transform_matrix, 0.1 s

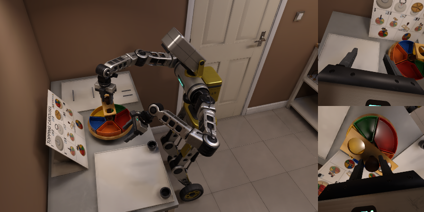R 557 -1 227, 0 0 -100, -81 59 0, 43. L 495 283 238, 72 -5 -69, -8 -100 0, 76. Base. Camera 578 1116 1188, -21 -71 -68, -97 26 3
right matrix: -0.587 -0.809 0.001 0.557 -0.809 0.587 -0.002 -0.001 0.001 -0.002 -1.000 0.227; gripper: 0.043
left matrix: 0.693 -0.076 0.717 0.495 -0.053 -0.997 -0.054 0.283 0.719 -0.001 -0.695 0.238; gripper: 0.076
base: 0.000 0.000 0.000

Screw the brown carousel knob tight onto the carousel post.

right matrix: -0.556 -0.831 0.001 0.556 -0.831 0.556 -0.002 -0.001 0.001 -0.002 -1.000 0.227; gripper: 0.049
left matrix: 0.693 -0.076 0.717 0.495 -0.053 -0.997 -0.054 0.282 0.719 -0.001 -0.695 0.238
